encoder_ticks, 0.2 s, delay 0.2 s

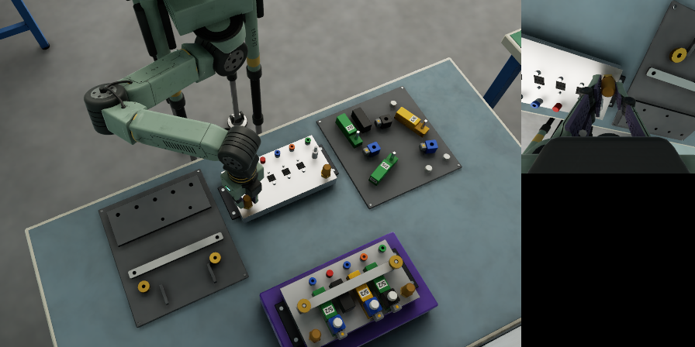R joints 73 103 -69 111 -69 104 -154, 634 -110 82, 0 0 -100, 30 -95 0, 21. Torso joints 573. Base. Camera 1079 -246 1149, -41 17 -90, 41 91 -2
2880,3226,1258,3314,1257,3228,290,21,573,0,0,2048

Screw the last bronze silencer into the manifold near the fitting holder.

2883,3221,1257,3319,1254,3224,289,0,573,0,0,2048
